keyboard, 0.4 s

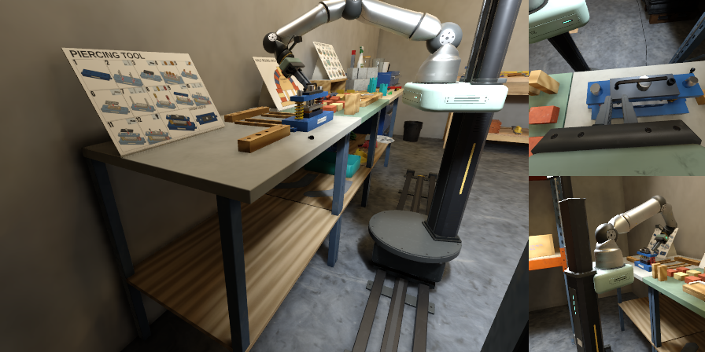R 169 57 1087, 60 71 -37, -53 0 -85, 17. Base. Camera 1020, -1 38 93, 100 3 0

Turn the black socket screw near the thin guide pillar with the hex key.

> d3 r30 s3 i8 e7
